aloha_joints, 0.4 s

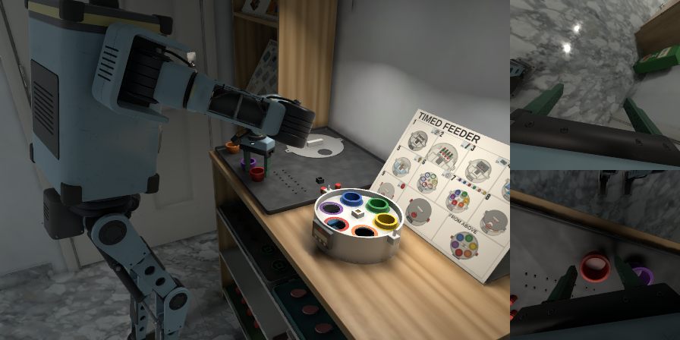R joints 77 40 -91 108 65 -80 57, 392 -172 840, -1 -1 -100, -23 97 -1, 68. L joints 30 18 -119 36 -91 45 -122, -17 321 458, -62 17 -76, -26 87 41, 110. Torso joints 494. Base. Camera -340 -1046 1454, 56 68 -47, 77 -64 -1
[0.518, 0.321, -2.079, 0.631, -1.589, 0.783, -2.123, 1.00, 1.346, 0.701, -1.593, 1.892, 1.143, -1.404, 1.003, 0.62, 0.494, 0.000, 0.000, 0.000]

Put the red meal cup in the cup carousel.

[0.518, 0.320, -2.079, 0.631, -1.589, 0.783, -2.123, 1.00, 1.346, 0.701, -1.592, 1.893, 1.142, -1.404, 1.003, 0.46, 0.494, 0.000, 0.000, 0.000]
